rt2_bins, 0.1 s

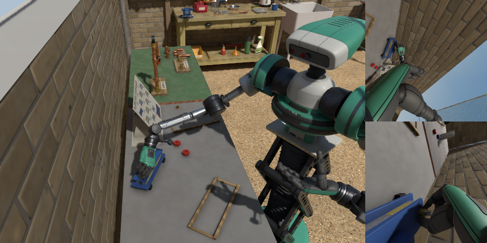R 650 -363 83, 55 -19 -81, 34 94 1, 7, tips 15 31 124, 15 61 125, 7 45 62, -10 43 56, -22 42 51. L 394 210 448, 8 -64 77, -62 57 54, 96, tips 15 12 123, 21 -106 124, 4 -106 125, -13 -107 122, -28 -104 102. Base. Camera 1022 481 1028, -48 -66 -58, -80 60 -2

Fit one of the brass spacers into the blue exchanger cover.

0 128 128 128 128 128 128 255 127 124 129 128 132 130 128 128 128 128 128 128 128 128 128 128 128 128 128 128 128 0 128 128 128 128 128 128 128 128 128 128 128 128 128 128 128 128 128 128
